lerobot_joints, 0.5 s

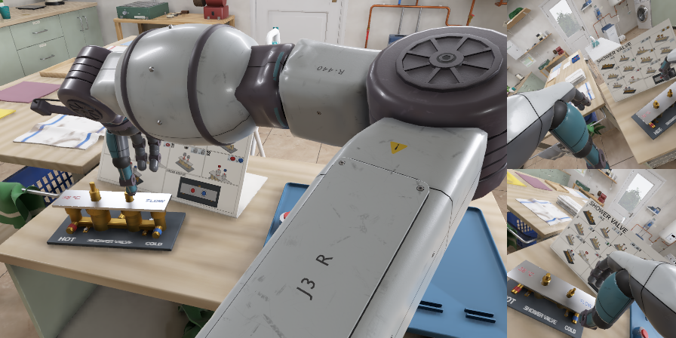R joints 153 31 -104 111 74 -72 79, 740 23 156, 1 0 -100, 99 10 1, 64, tips 22 16 153, 34 100 155, 9 101 155. L joints 132 67 -57 113 81 -98 42, 673 349 315, 0 0 -100, -100 0 0, 119, tips 21 14 152, 30 -130 154, 6 -130 154. Torso joints 273. Camera 165 -341 547, 84 19 -51, 22 -98 -1
{"right_j1.pos": 152.6, "right_j2.pos": 31.1, "right_j3.pos": -103.6, "right_j4.pos": 111.4, "right_j5.pos": 73.9, "right_j6.pos": -72.3, "right_j7.pos": 78.8, "right_grip.pos": 54, "right_thumb_x.pos": 21.6, "right_thumb_y.pos": 15.6, "right_thumb_z.pos": 153.4, "right_index_x.pos": 33.9, "right_index_y.pos": 100.0, "right_index_z.pos": 154.8, "right_middle_x.pos": 8.7, "right_middle_y.pos": 100.6, "right_middle_z.pos": 154.7, "left_j1.pos": 131.9, "left_j2.pos": 66.6, "left_j3.pos": -56.6, "left_j4.pos": 113.2, "left_j5.pos": 80.5, "left_j6.pos": -98.2, "left_j7.pos": 42.4, "left_grip.pos": 100, "left_thumb_x.pos": 21.5, "left_thumb_y.pos": 13.7, "left_thumb_z.pos": 151.9, "left_index_x.pos": 29.9, "left_index_y.pos": -129.6, "left_index_z.pos": 153.6, "left_middle_x.pos": 5.8, "left_middle_y.pos": -130.1, "left_middle_z.pos": 154.5, "t1.pos": 273.4}

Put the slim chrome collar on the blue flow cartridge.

{"right_j1.pos": 149.8, "right_j2.pos": 45.9, "right_j3.pos": -102.3, "right_j4.pos": 117.0, "right_j5.pos": 71.5, "right_j6.pos": -73.7, "right_j7.pos": 72.2, "right_grip.pos": 54, "right_thumb_x.pos": 21.6, "right_thumb_y.pos": 15.8, "right_thumb_z.pos": 153.5, "right_index_x.pos": 33.8, "right_index_y.pos": 99.9, "right_index_z.pos": 154.8, "right_middle_x.pos": 8.6, "right_middle_y.pos": 100.4, "right_middle_z.pos": 154.7, "left_j1.pos": 131.9, "left_j2.pos": 66.6, "left_j3.pos": -56.6, "left_j4.pos": 113.2, "left_j5.pos": 80.5, "left_j6.pos": -98.3, "left_j7.pos": 42.4, "left_grip.pos": 100, "left_thumb_x.pos": 21.5, "left_thumb_y.pos": 13.7, "left_thumb_z.pos": 151.9, "left_index_x.pos": 29.9, "left_index_y.pos": -129.6, "left_index_z.pos": 153.6, "left_middle_x.pos": 5.8, "left_middle_y.pos": -130.1, "left_middle_z.pos": 154.5, "t1.pos": 273.7}
